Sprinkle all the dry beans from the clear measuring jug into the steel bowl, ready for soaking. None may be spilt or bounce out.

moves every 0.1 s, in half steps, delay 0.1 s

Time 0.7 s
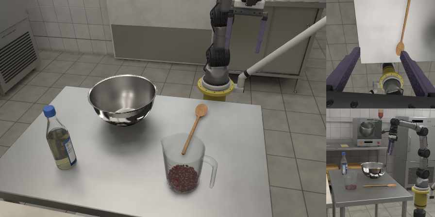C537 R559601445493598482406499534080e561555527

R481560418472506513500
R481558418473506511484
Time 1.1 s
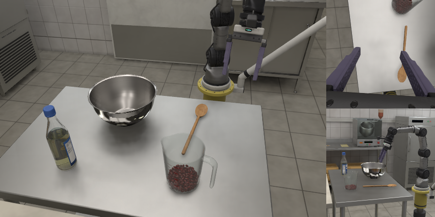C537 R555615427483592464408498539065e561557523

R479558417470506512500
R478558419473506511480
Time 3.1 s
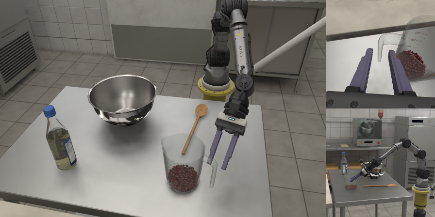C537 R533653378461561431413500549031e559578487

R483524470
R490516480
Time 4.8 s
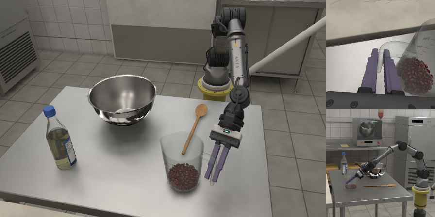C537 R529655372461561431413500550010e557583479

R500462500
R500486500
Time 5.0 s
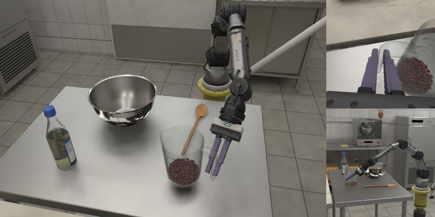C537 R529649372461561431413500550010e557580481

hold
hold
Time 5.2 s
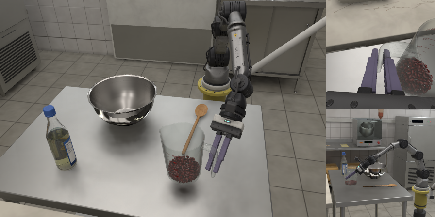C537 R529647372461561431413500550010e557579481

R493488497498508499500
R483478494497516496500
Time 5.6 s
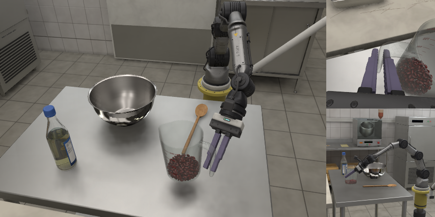C537 R527644371457561434418503557010e557579481

R458456500491534491500
R452456504489534490500
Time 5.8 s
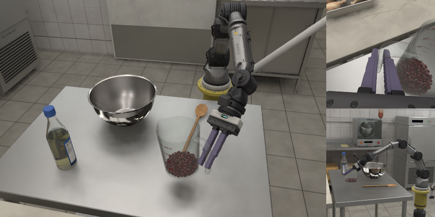C537 R522640370451561438426509567010e557580479

R447456509486534491500
R445458514486534491500
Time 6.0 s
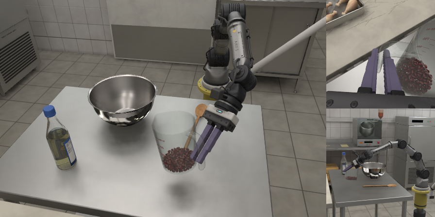C537 R517635371445560442436515575010e556580478

R440456520486534491500
R437458526485532493500
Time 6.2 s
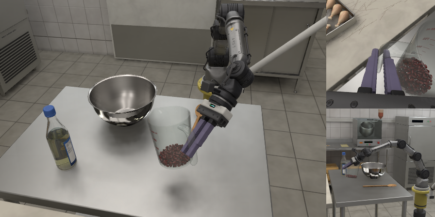C537 R510630373440559446447522582010e555580478

R435458530483530494500
R433458535481532493500
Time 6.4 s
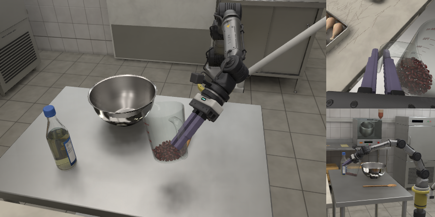C537 R503626376436558450458528586010e553580478

R433458539479532493500
R431458545478530494500
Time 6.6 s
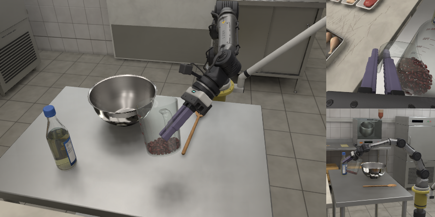C537 R494620381431556454473539588010e550578481

R429460548478528496500
R429462553478528496500
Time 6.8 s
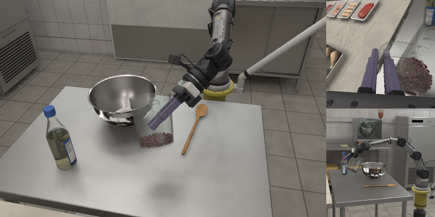C537 R488617385428554456481545587010e549577482

R429464557477528498500
R430466560474526499500
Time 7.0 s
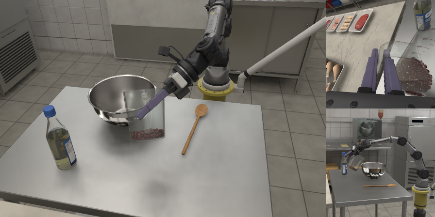C537 R480613391424551459491554584010e547575486

R433466564473524501500
R434468566473524501500
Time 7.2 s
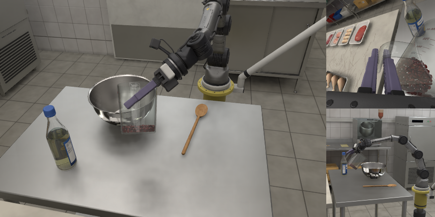C537 R472609397420547461499563578010e545573489

R436470567472524503500
R439472569472524503500
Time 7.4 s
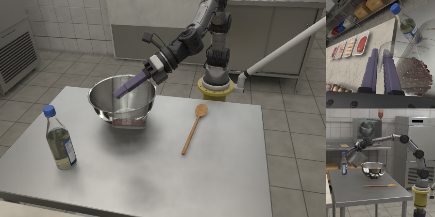C537 R465606405417542464505571570010e544571494

R443476570470522504500
R445478571469520505500
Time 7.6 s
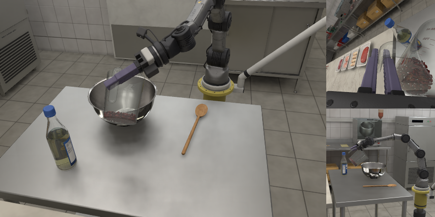C537 R456602414412536467511580559010e542570500

R449480571470520508500
R452482570469518510500
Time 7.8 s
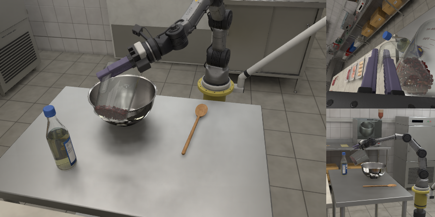C537 R450600422409529470512587548010e542569504

R456488570469518510500
R461490570466516511500
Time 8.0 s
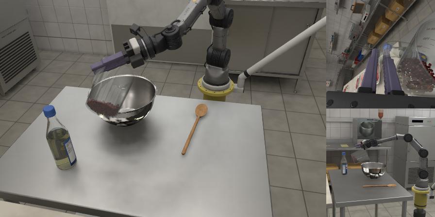C537 R445599430406522473511593536010e541570508

R471492566466514511500
R484496559467510513500
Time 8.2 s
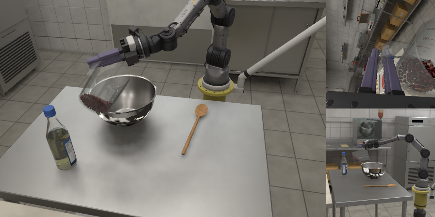C537 R442598436405516474509596526010e541571510

R501500551467506513500
R512504545468502512500
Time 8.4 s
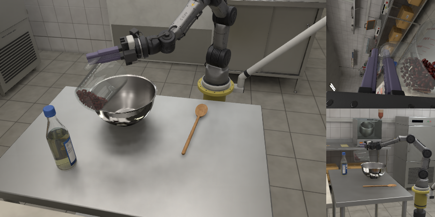C537 R441598442403508476505599514010e542572513

R516504541471502511500
R516504536473500510500
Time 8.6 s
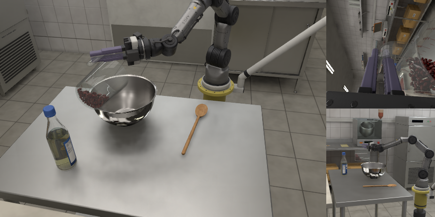C537 R443599448403499476499600500010e545575518

R515506534478500510500
R514506531479500508500
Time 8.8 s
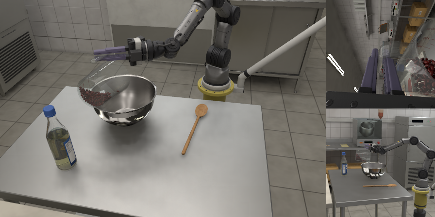C537 R445599451403494476496599491010e547576521

R511506527481502507500
R511504525483502508500
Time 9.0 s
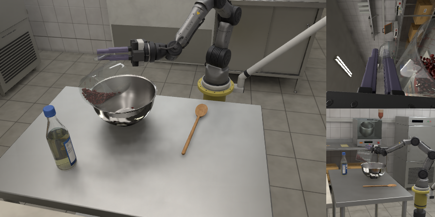C537 R447600455403489477493598484010e548578522

R508504521486500507500
R507504519487500505500
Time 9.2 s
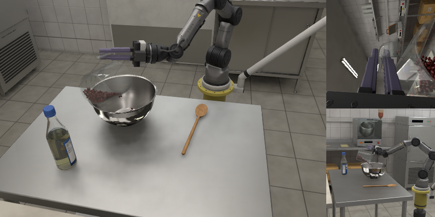C537 R447601456404486478491597480010e548578523

R508506517489500506500
R508506515489500506500
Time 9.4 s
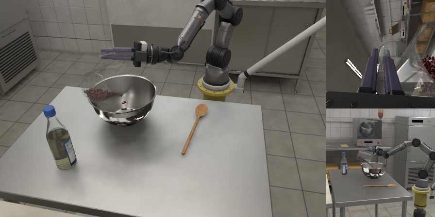C537 R448601458404484478489596475010e549579524

R506504516489500504500e505514509
R506504516489500504500
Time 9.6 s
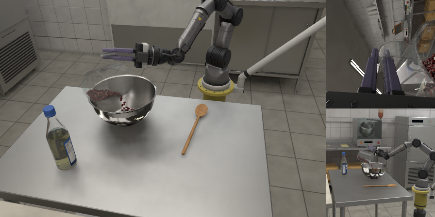C537 R449602461404480479487595471010e549581525

R506504516489500504500
R506506516489500504500
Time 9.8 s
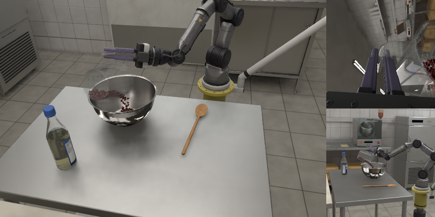C537 R450603462405478480486593467010e550582526

R506504516489500506500
R506506516489500504500
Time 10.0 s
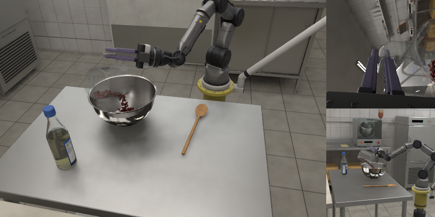C537 R450603464405476480485592464010e550583526

R508504517491500505500
R508506515491500505500
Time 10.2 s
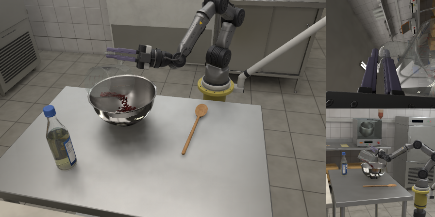C537 R451604466405473481483590460010e551584527

R507506514489502504500
R505506513489502504500
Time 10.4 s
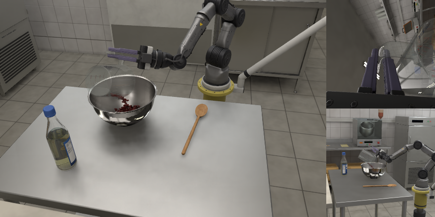C537 R452605468406471483481588457010e551585527

R503504508
hold
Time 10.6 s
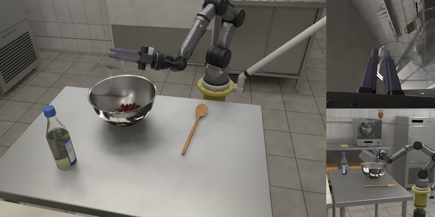C537 R452605468406470484480587454010e551586527

hold
R500500500
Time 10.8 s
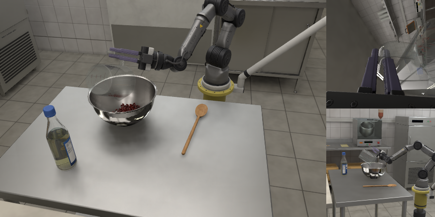C537 R452605469406470484480587454010e551586527

hold
hold
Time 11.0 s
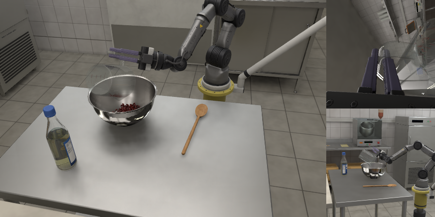C537 R452605469406470484480587455010e551586527

hold
hold
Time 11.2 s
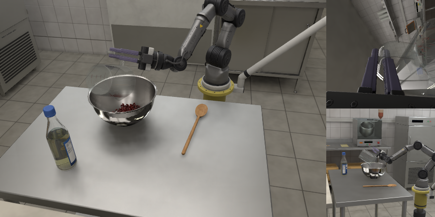C537 R452605469406470484480587455010e551586527

R499490493505496498500
R497480483514492493500
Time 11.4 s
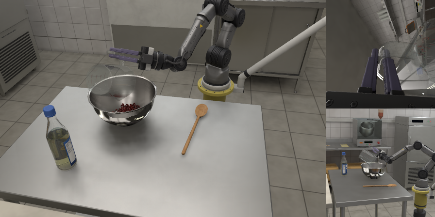C537 R452605468406470483481587455010e551586527

R498470471522490490500
R503468460528488491500
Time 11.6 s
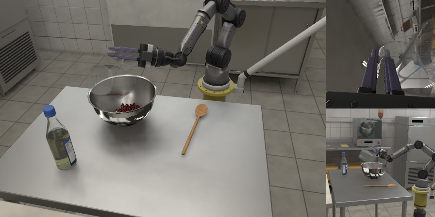C537 R452601465406476476486592463010e553582529

R508470451531486490500
R510474445531486490500
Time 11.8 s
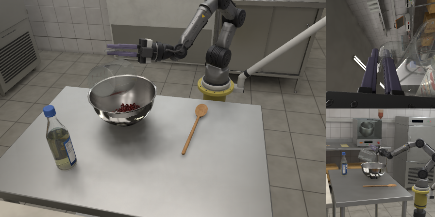C537 R453599461406481471490595471010e553581530

R516478441530484492500
R520482439530484492500
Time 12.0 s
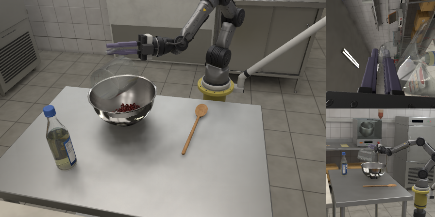C537 R455596453408491462496599486010e554576531

R524486434532484493500
R528492429531482495500
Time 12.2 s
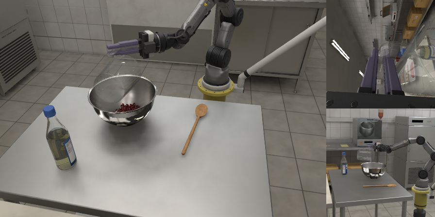C537 R456595448410497458499600495010e554574530

R534496427530482496500
R536500427530482496500
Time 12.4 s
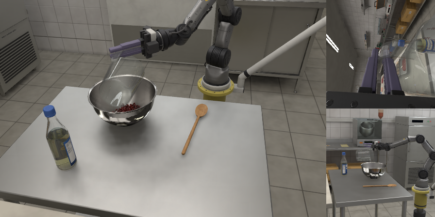C537 R460594440413504452501600507010e554571529

R539504426532480497500
R542508425531480499500
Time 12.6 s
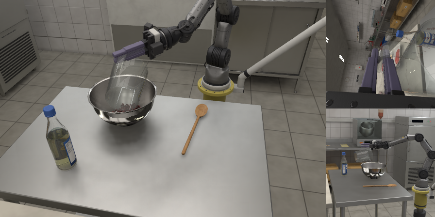C537 R465595430417514445501597522010e552567525

R544510424530480501500
R547514423530480501500
